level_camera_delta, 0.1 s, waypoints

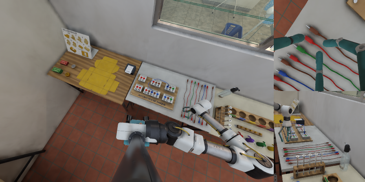R 509 1015 149, -1 100 -4, 24 4 97, 35, tips 0 -40 200, 13 7 200, -14 8 199. Base. Camera 1106, -1 93 36, 100 1 0

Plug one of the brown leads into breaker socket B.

R496549494500509500499t500500500i500500500m500501500 B500501500
